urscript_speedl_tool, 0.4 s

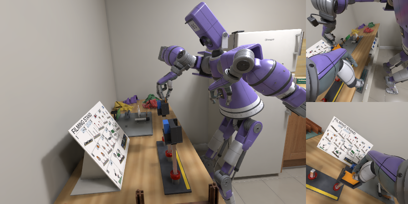R 49 202 851, -4 100 0, -100 -4 1, 0, tips 16 39 124, 24 52 126, 7 53 125, -10 43 56. L 296 212 738, 18 97 19, 71 0 -71, 29, tips 15 -16 124, 15 -78 125, 7 -43 74, -10 -40 66. Base. Camera 1283, -2 25 97, 100 6 0

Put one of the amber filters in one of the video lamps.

speedl(in_tool([0.000, -0.001, 0.014, 0.00, 0.00, 0.00]), a=5) # right
rq_move(255) # right
set_thumb([0.000, 0.000, 0.000]) # right
set_index([0.000, 0.000, 0.000]) # right
set_middle([0.000, 0.000, 0.000]) # right
set_ring([0.000, 0.000, 0.000]) # right
speedl(in_tool([0.000, 0.000, 0.000, 0.00, 0.00, 0.00]), a=5) # left
rq_move(177) # left
set_thumb([0.000, 0.000, 0.000]) # left
set_index([0.000, 0.000, 0.000]) # left
set_middle([0.000, 0.000, 0.000]) # left
set_ring([0.000, 0.000, 0.000]) # left
set_base([0.000, 0.000, 0.000])
